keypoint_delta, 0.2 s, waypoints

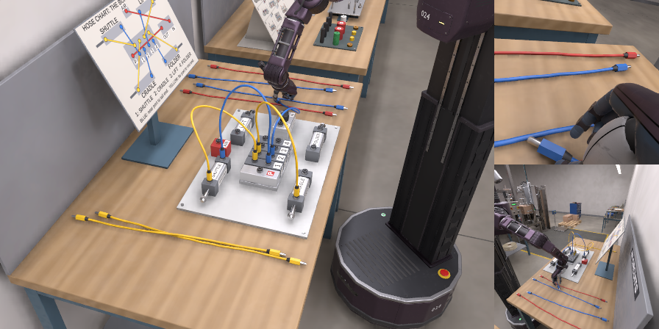R 115 947 1530, -27 91 31, 84 7 54, 15, tips 12 20 104, 13 58 105, 5 36 63, -8 34 56, -18 33 50. Base. Camera 1839, 0 64 77, 100 1 0

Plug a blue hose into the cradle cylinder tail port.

R493513508505502502498501496t500500500i500500500m500500500r500500500l500500500 B500500500
